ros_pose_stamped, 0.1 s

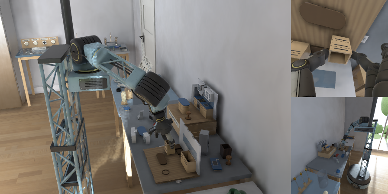R 490 24 86, 26 10 -96, -35 94 0, 52, tips 0 -39 176, 30 111 168, 0 36 178, -30 110 169. Base. Camera 301 -1463 1046, 3 92 -40, 100 -5 -3
pose: {position: {x: 0.4898, y: 0.0242, z: 0.0864}, orientation: {x: -0.175, y: 0.974, z: 0.024, w: 0.139}}
gripper: {position: 0.0517}
thumb: {thumb_x: 0.0000, thumb_y: -0.0389, thumb_z: 0.1758}
index: {index_x: 0.0303, index_y: 0.1106, index_z: 0.1677}
middle: {middle_x: 0.0000, middle_y: 0.0361, middle_z: 0.1779}
ring: {ring_x: -0.0303, ring_y: 0.1099, ring_z: 0.1686}
base: {forward: 0.0000, left: 0.0000, turn_left: 0.000}

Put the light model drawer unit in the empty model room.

pose: {position: {x: 0.4899, y: 0.0242, z: 0.1023}, orientation: {x: -0.175, y: 0.974, z: 0.024, w: 0.139}}
gripper: {position: 0.0372}
thumb: {thumb_x: 0.0000, thumb_y: -0.0297, thumb_z: 0.1742}
index: {index_x: 0.0303, index_y: 0.1026, index_z: 0.1727}
middle: {middle_x: 0.0000, middle_y: 0.0206, middle_z: 0.1747}
ring: {ring_x: -0.0303, ring_y: 0.1029, ring_z: 0.1726}
